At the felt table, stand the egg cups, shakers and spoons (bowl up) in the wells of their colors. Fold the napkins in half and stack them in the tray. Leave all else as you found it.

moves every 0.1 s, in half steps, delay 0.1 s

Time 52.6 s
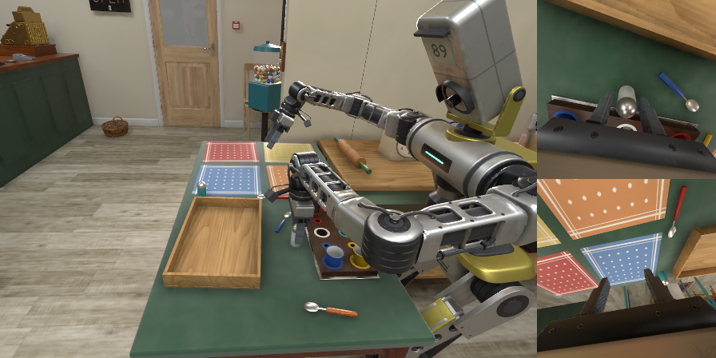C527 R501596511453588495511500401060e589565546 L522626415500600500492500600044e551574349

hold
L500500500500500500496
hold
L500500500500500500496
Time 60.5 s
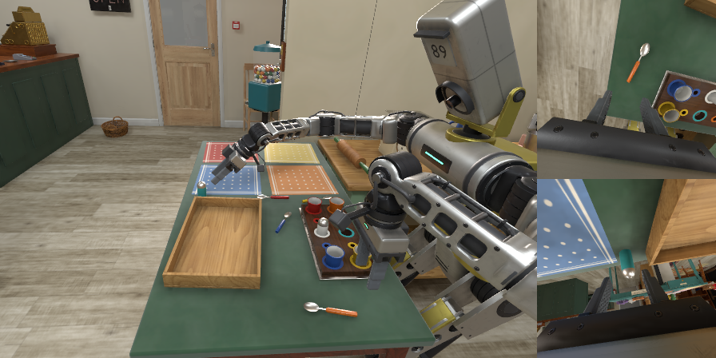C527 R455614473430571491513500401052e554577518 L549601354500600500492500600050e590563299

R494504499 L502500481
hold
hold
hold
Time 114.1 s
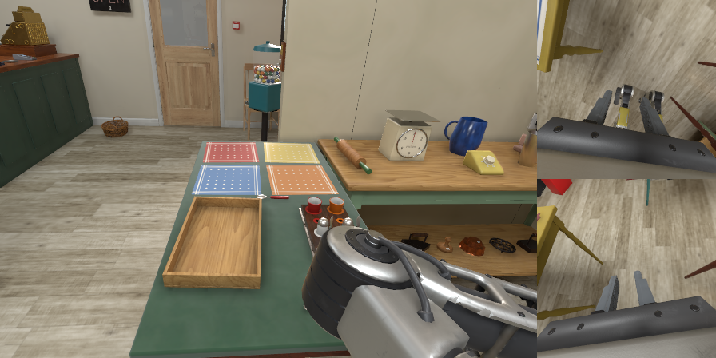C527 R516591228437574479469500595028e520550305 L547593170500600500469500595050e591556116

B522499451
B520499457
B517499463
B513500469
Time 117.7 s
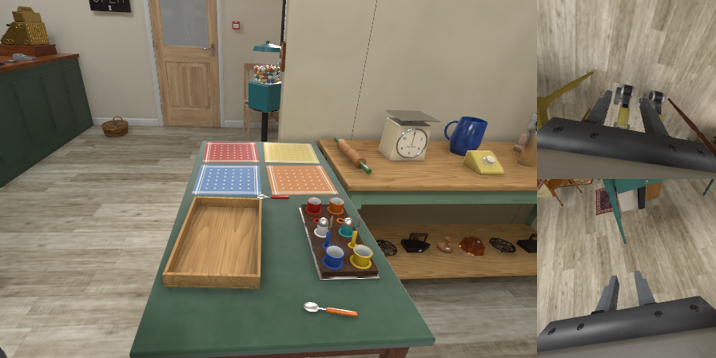C527 R349591238433574495492500600028e371550312 L366593175500600500493500600050e396556111

B554500500
B550500500
B546500500
B541500499
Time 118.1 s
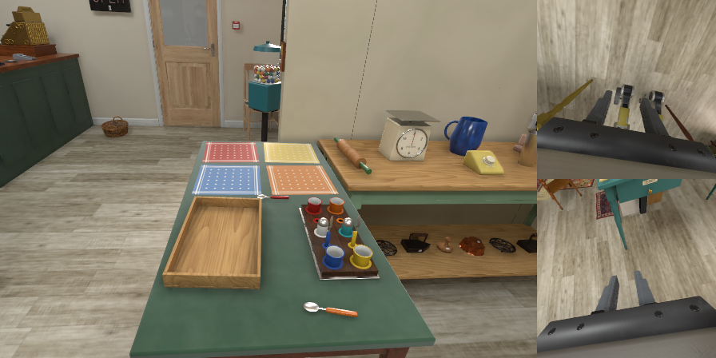C527 R325591237433574495492500600028e348550310 L342593173500600500493500600050e372556110

B535500499
B530500500
B525500500
B519500500
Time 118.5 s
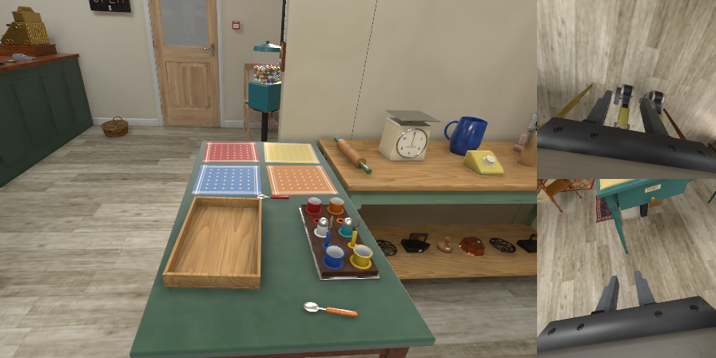C527 R309591236433574495493500600028e332550309 L327593172500600500493500600050e356556108

B512500500
B506500500
hold
hold
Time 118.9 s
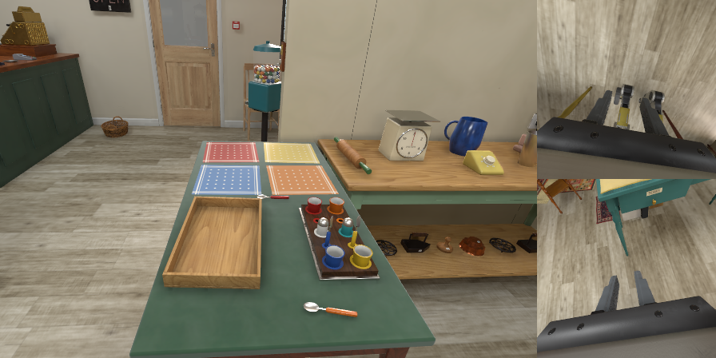C527 R303591235433574495493500600028e326550309 L321593171500600500493500600050e350556108

hold
B501500498
B503500494
B507500487
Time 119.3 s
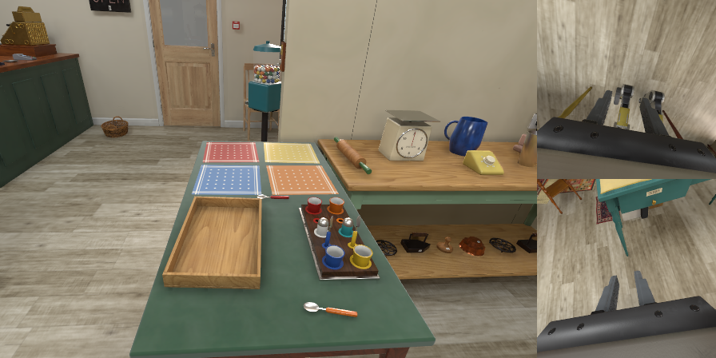C527 R303591235433574495493500600028e326550309 L321593172500600500493500600050e350556108

B510500480
B514500473
L499500502 B517499467
R499500502 B520499460
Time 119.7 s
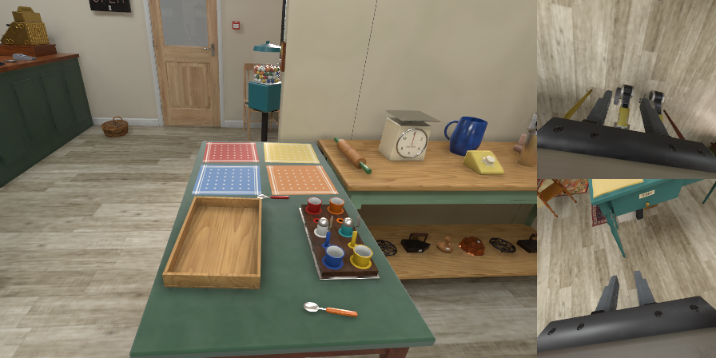C527 R301591241433574499498500600028e327550313 L314593176500600500499500600050e340556111

B522499454
B525499449
B528499443
B530498438
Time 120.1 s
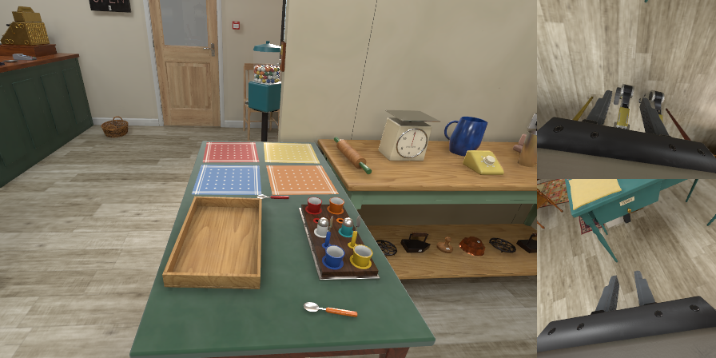C527 R295591255433574508512500599028e331550323 L300593189500600500512500599050e316556121

B532498433
B534498430
L499500502 B537498426
B538497422
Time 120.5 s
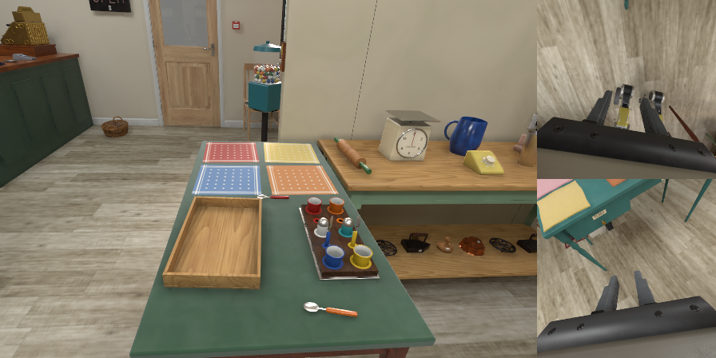C527 R290591277436574521531500595028e339550337 L282593211500600500531500595050e285556142

R501502503 B539497419
B540497418
B541497416
B542497415
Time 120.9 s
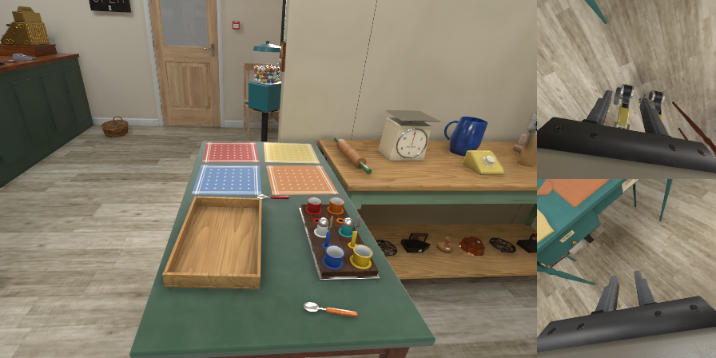C527 R290591304443574535553500585028e352550350 L266593243500600500553500585050e253556174

B542496415
B541496415
B541497415
B540497416
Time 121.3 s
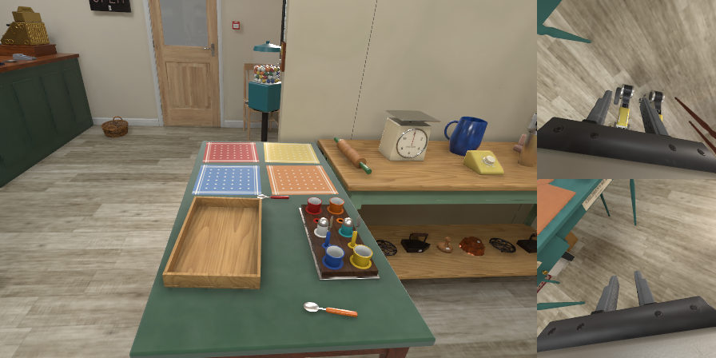C527 R296591329452574547570500571028e369550361 L259593274500600500571500571050e228556216

B540497419
B539497421
B537498424
B535498427
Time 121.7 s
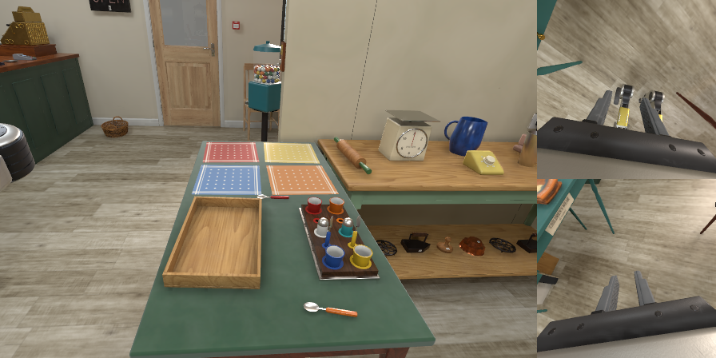C527 R311591357467574558587500549028e387550367 L260593314500600500587500549050e215556261

B533498431
B532498435
B529498441
B526499446
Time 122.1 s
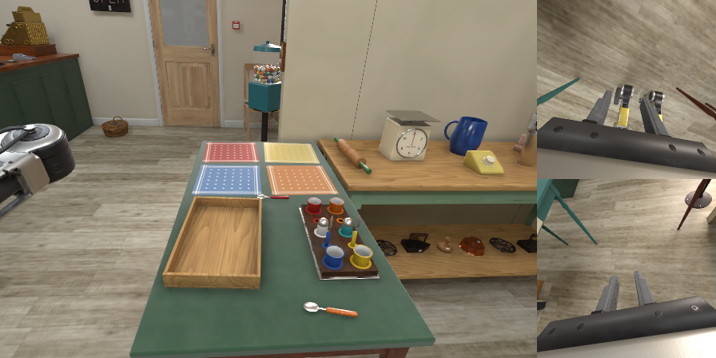C527 R327591374480574564595500530028e404550369 L268593343500600500596500529050e213556300

B524499451
R498498499 B521499457
L498500499 B518499463
B515500470
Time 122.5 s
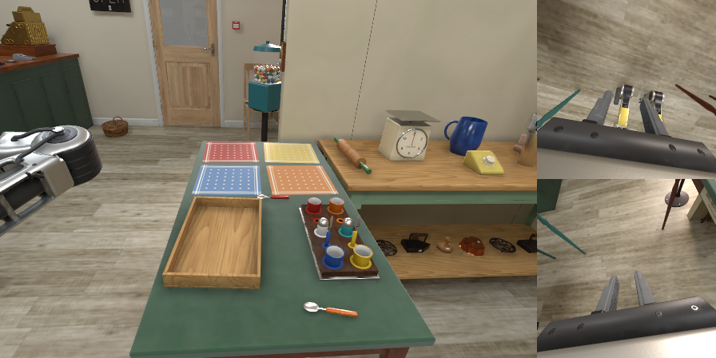C527 R340591385490574566599500515028e415550368 L278593363500600500599500515050e217556328

B512500476
B508500483
R498500499 B504500490
R498500499 L499500497 B502500497
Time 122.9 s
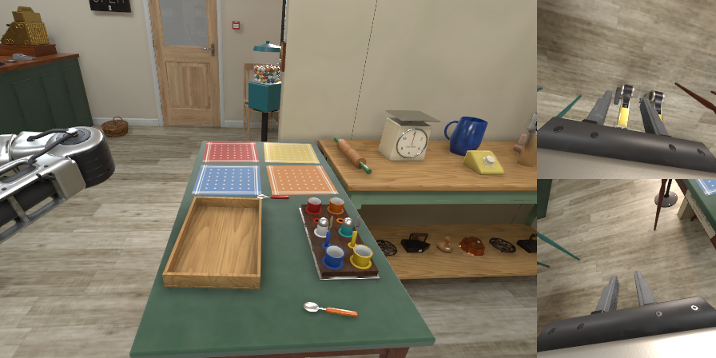C527 R347591389495574567600500508028e421550366 L283593372500600500600500507050e220556342

B505500500
B511500500
B518500500
B525500500
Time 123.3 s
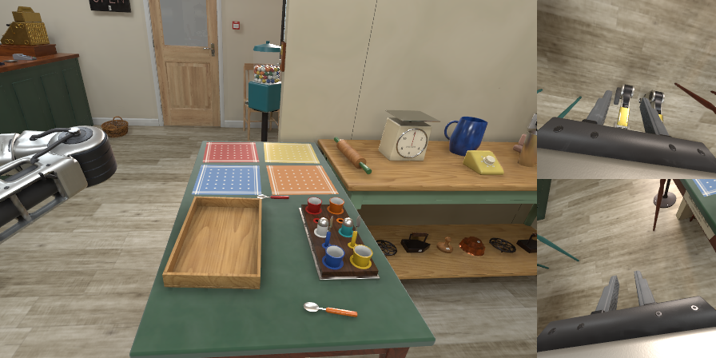C527 R348591391495574567600500507028e421550368 L284593374500600500600500506050e220556345

B532500500
B538500500
B543500500
B549500500
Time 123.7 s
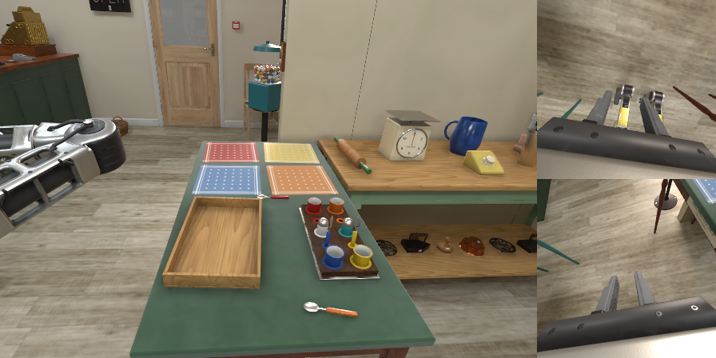C527 R347591404495574567600500507028e420550381 L283593387500600500600500506050e219556358

B554500500
B558500500
B562500500
B566500500
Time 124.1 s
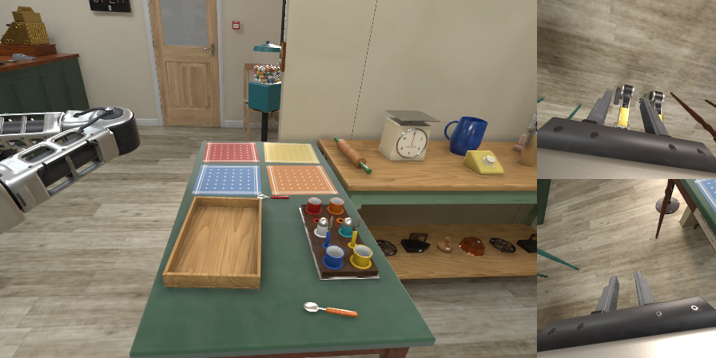C527 R345591427495574567600500507028e419550404 L281593410500600500600500507050e218556381

B569500500
B571500500
B572500500
B573500500
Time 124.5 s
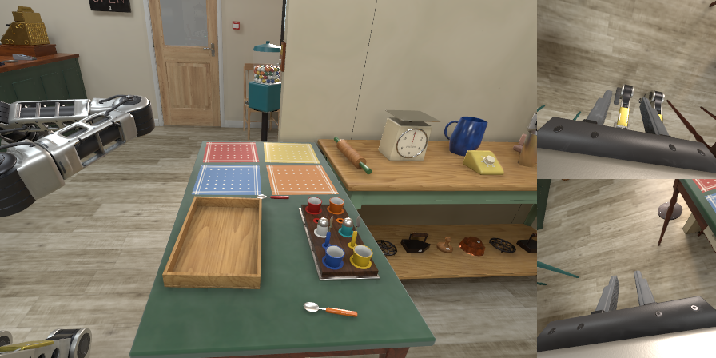C527 R343591456495574567600500507028e417550433 L279593439500600500600500506050e216556410

B573500500
B573500500
B572500500
B570500500
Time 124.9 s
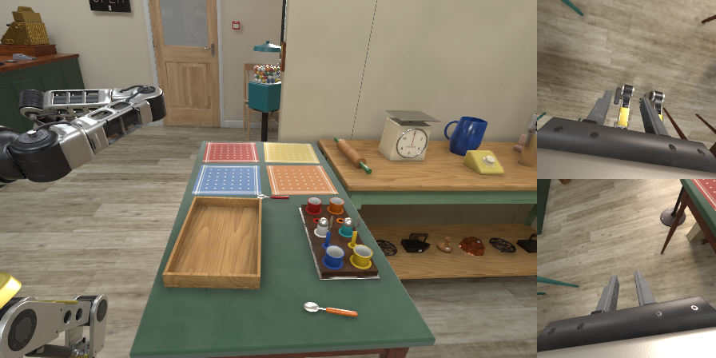C527 R341591488495574567600500507028e415550465 L277593471500600500600500506050e214556442

B567500500
B565500500
B561500500
B557500500
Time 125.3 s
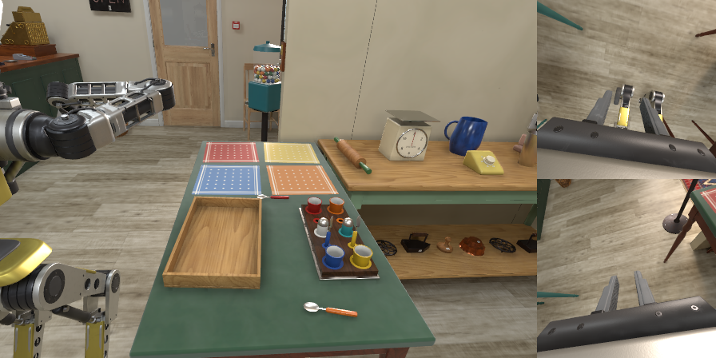C527 R339591517495574567600500507028e413550494 L275593500500600500600500506050e212556471

B552500500
B547500500
B542500500
B536500500
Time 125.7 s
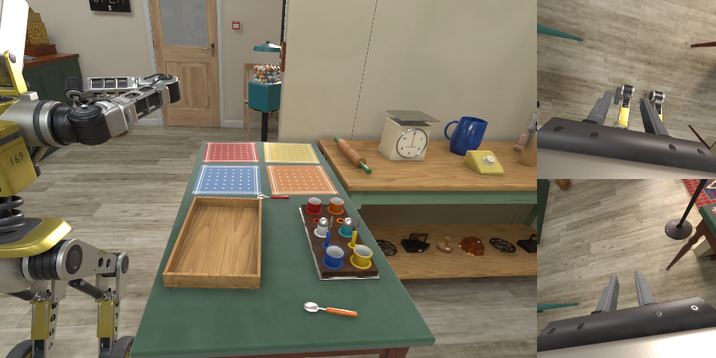C527 R337591540495574567600500507028e411550517 L274593523500600500600500506050e210556494

B529500500
B522500500
B516500500
B510500500
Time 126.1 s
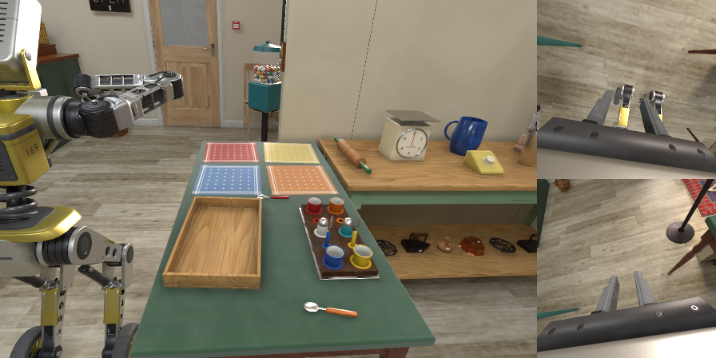C527 R337591553495574567600500507028e410550530 L273593536500600500600500506050e209556507

B504500499
B501500495
B503500489
B507500482
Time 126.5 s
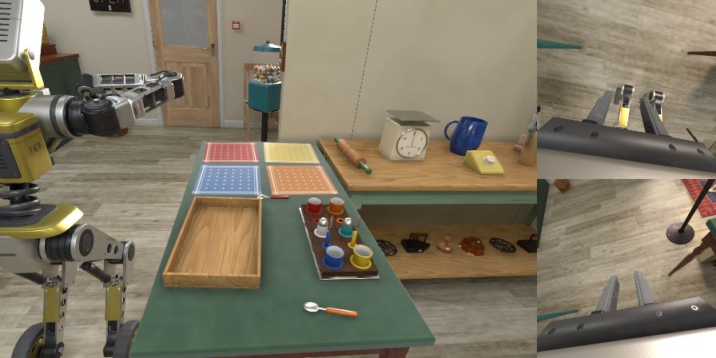C527 R337591556496574567600500506028e410550533 L273593539500600500600500506050e209556510

B509500475
L501500503 B511499468
B513499461
R502500501 L502500501 B516499455
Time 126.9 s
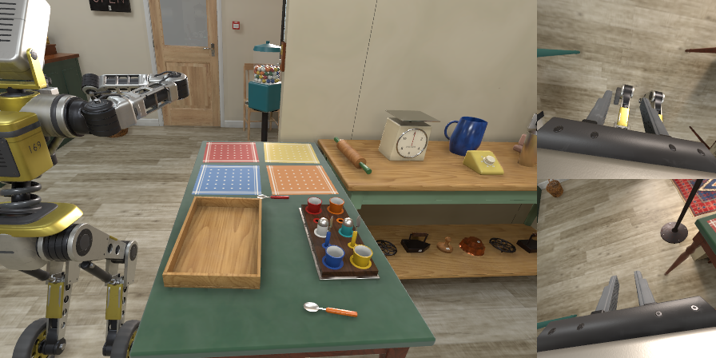C527 R344591558500574567600500499028e416550529 L279593546500600500600500499050e214556521

B518500450
B519499445
B520499440
R503500499 L502500501 B522499435
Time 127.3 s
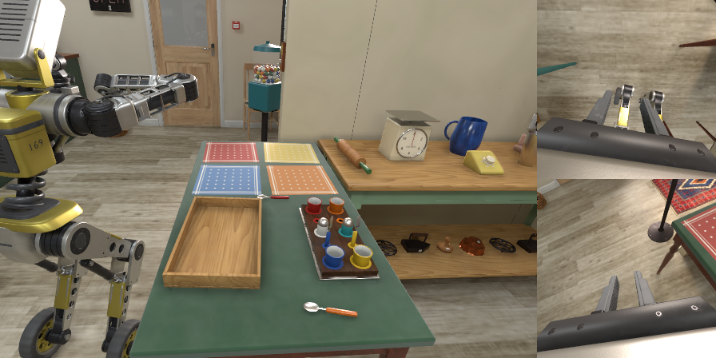C527 R360591561510574566599500485028e426550522 L294593558500600500599500484050e225556544

B524499430
B525498427
B526498424
B527498421
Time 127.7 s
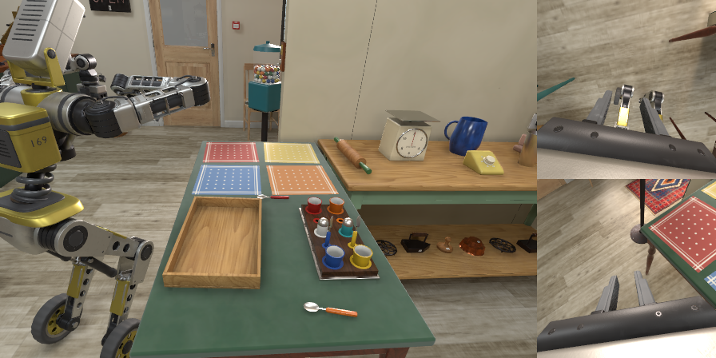C527 R382591560523574563594500465028e439550509 L317593572500600500593500464050e247556572

B528498418
B528498416
B529498415
B529497415
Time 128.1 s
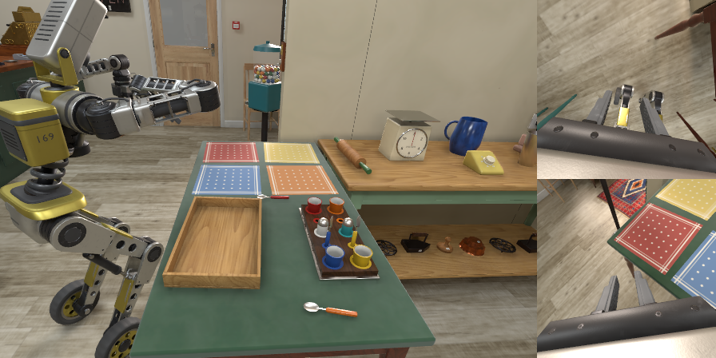C527 R407591554538574555582500443028e450550490 L346593581500600500582500443050e279556598

B529497415
B529498415
B529498416
L500500500 B528498417
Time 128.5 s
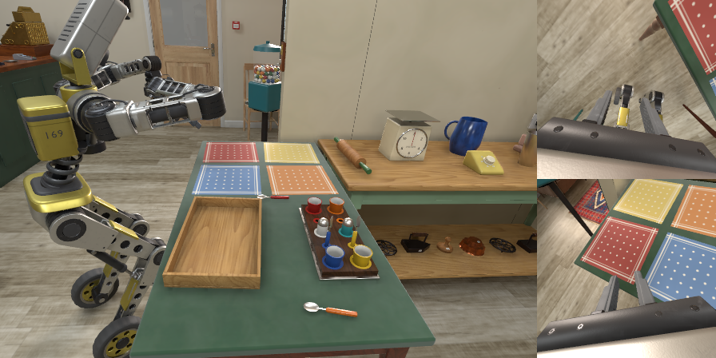C527 R431591542551574544565500424028e456550469 L379593583500600500565500424050e318556617

B527498419
B526498422
B525498426
B524498430
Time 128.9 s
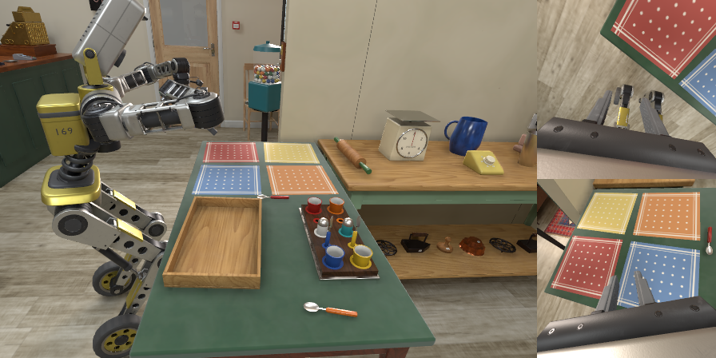C527 R450591524560574530545500411028e457550447 L410593577500600500544500410050e359556624

B523499434
B521499438
B519499442
B518499448
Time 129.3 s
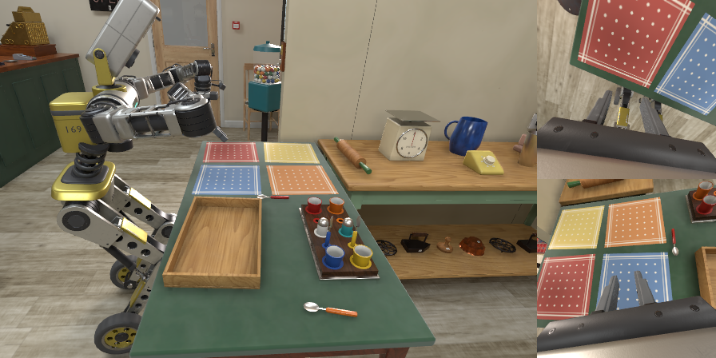C527 R462591507565574518526500403028e454550430 L434593566500600500525500403050e393556623

B516500454
L499500502 B514500460
R499500502 B511500466
B509499473
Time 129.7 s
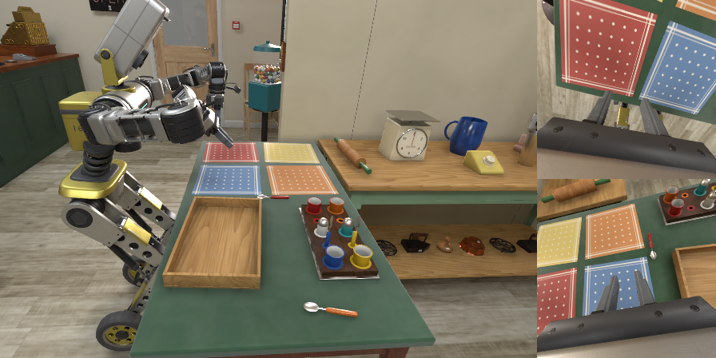C527 R469591493566574508512500401028e449550418 L449593556500600500511500401050e417556618

B507499479
B505500486
L499500502 B503500493
R499500502
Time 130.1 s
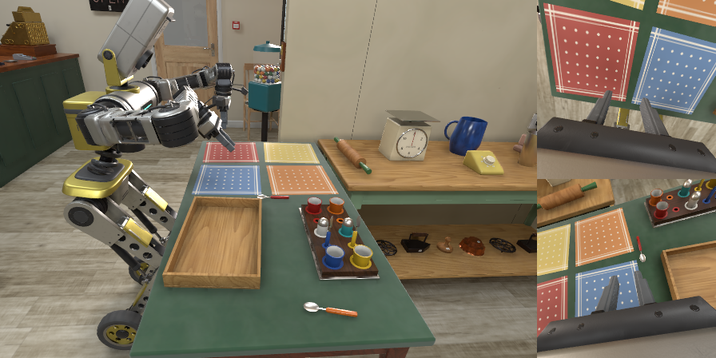C527 R471591486567574504505500400028e447550413 L455593551500600500505500400050e427556615

hold
hold
hold
hold
B505500501
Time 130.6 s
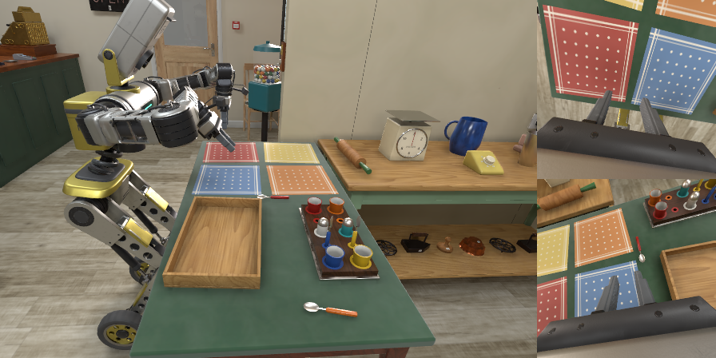C527 R471591486567574503505500400028e447550413 L456593551500600500504500400050e428556615

B518500504
B535500508
B546500510
B547501510
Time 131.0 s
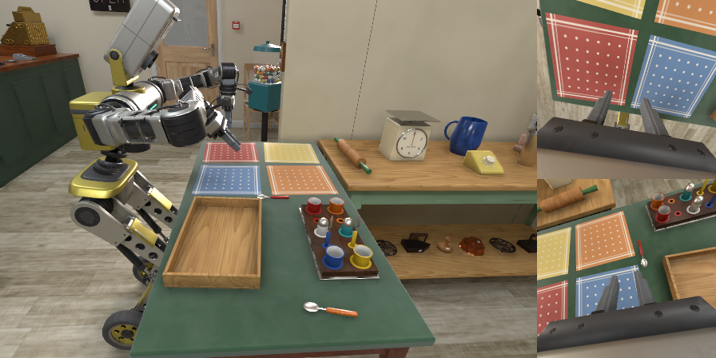C527 R478591488567574504506500400028e455550415 L462593552500600500506500400050e433556616

B539501509
B524500506
hold
hold
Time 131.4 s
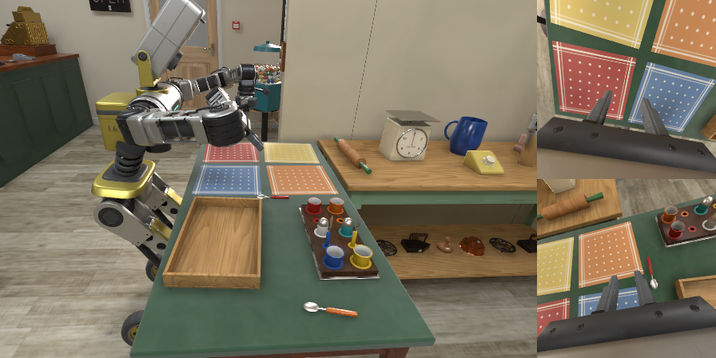C527 R496591492566575506509500400028e474550418 L478593556500600500508500400050e447556619

hold
hold
hold
hold
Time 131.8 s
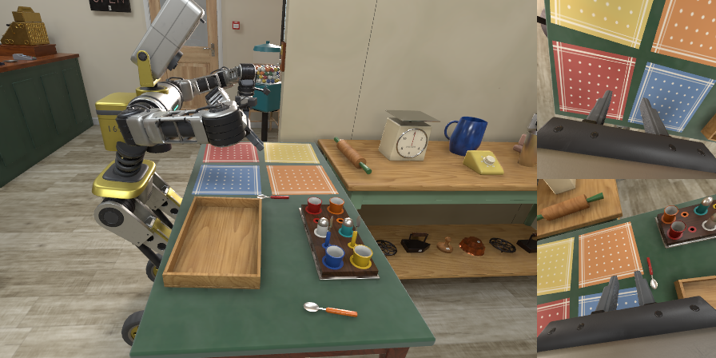C527 R495591492567574506509500400028e474550418 L477593555500600500508500400050e447556618

R503500482500502500500
R507502459
R511502435500504500500
R515502421500506500500
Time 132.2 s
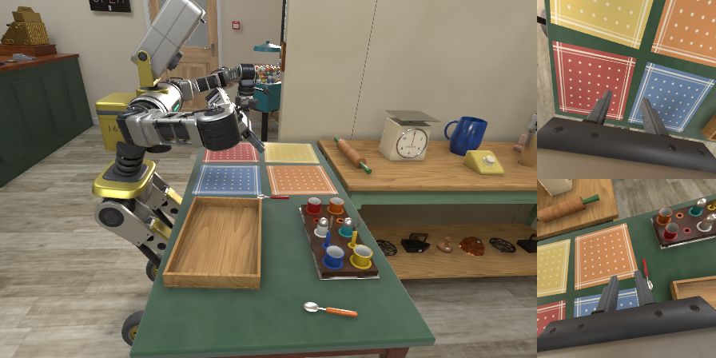C527 R496591486567574505508500400028e472551413 L477593555500600500508500400050e447556618

R516502413500508500500
R516502409500508500500
R516502407500506500500e418516427
R517502409500506500500e415512435
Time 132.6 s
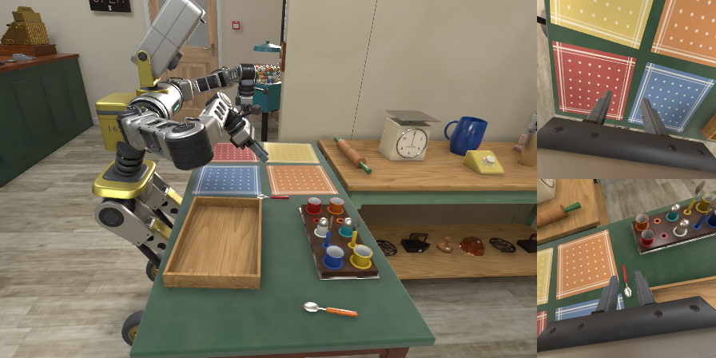C527 R500592467567574502502501400028e458555396 L477593555500600500508500400050e447556618

R517502409500506500500
R517502409500508500503
R516502407498508499500
R516502409498508499500
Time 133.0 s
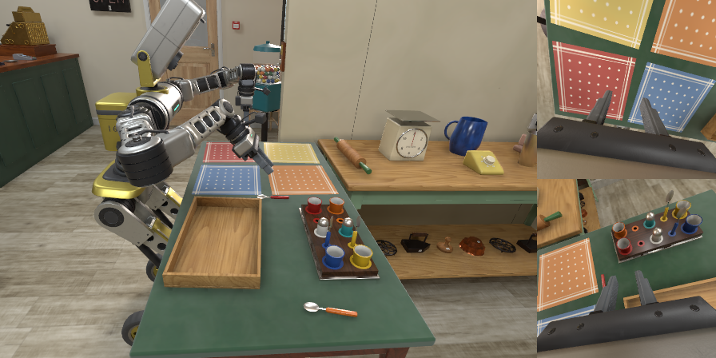C527 R504592447567574499497501400031e440558384 L477593555500600500508500400050e447556618

R517502409500508500500
R517502409500506500500
R516504409500506500500
R516502409500508500500
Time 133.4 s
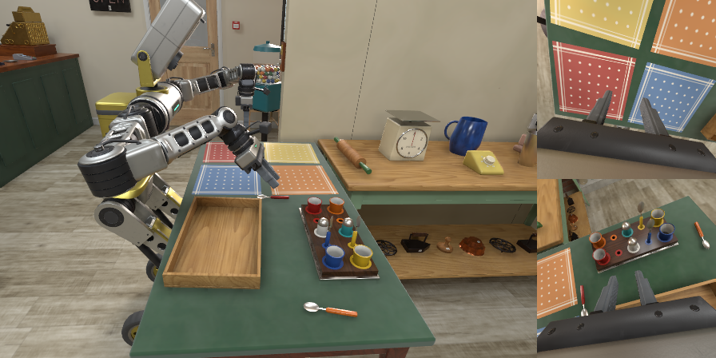C527 R507593428567574495492500400031e424562378 L477593555500600500508500400050e447556618

R517502409500508500500
R518502408500506500500
R520506408500506500500
R525510413498506499500
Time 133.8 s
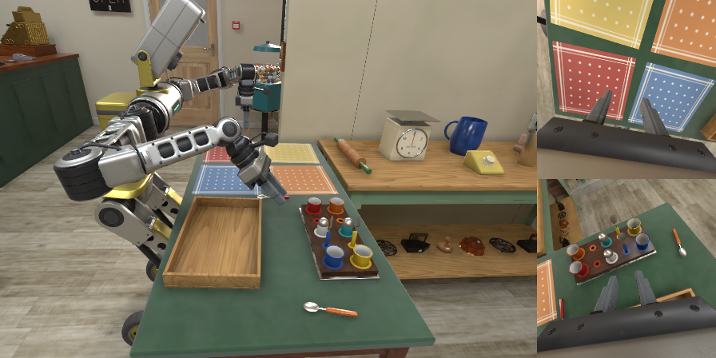C527 R511593408566574492487500401031e414563377 L477593555500600500508500400050e447556618

R533518418
R541522422500502500500
R546526424
R547528427
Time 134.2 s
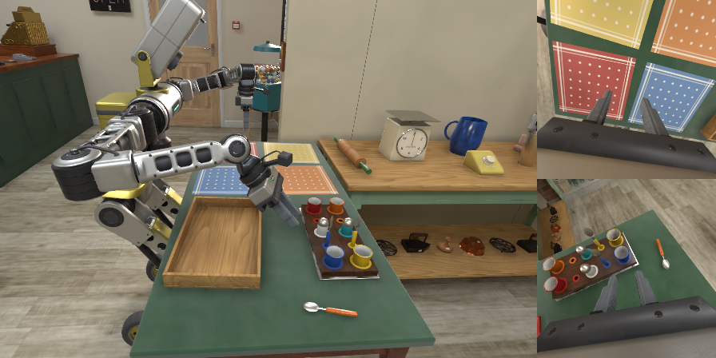C527 R519597390566574490485500401031e413563377 L477593555500600500508500400050e447556618

R547528427
R546526429
R546528429
R546532429
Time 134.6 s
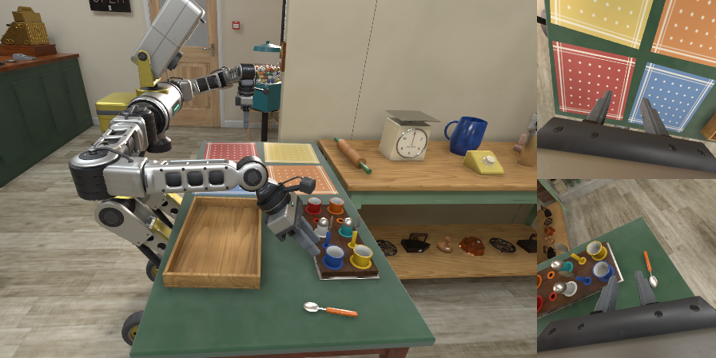C527 R529603374566574490485500401031e419563377 L477593555500600500508500400050e447556618

R543542436
R536556448e547500512 Le498500499
R523562466
R514556482
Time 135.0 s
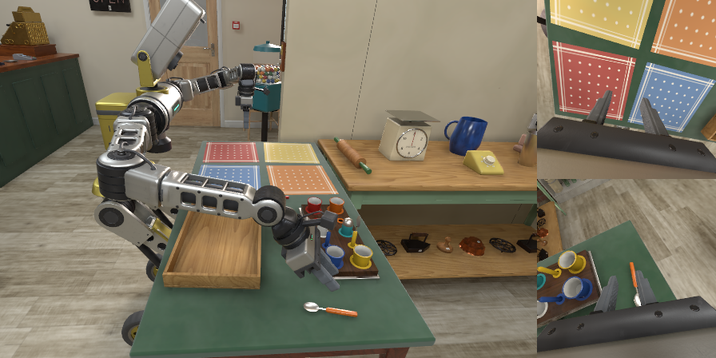C527 R537614361566575490485500401031e430564380 L477593555500600500508500400050e447556618

R504552495
R503536499
R500520500
hold
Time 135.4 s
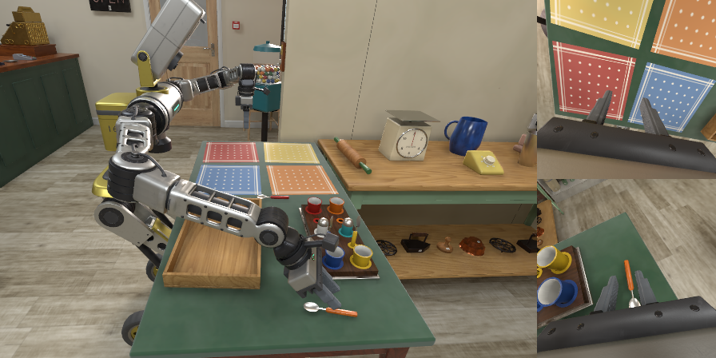C527 R538623360566574490485500401031e433566381 L477593555500600500508500400050e447556618

hold
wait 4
R498500499
hold
hold
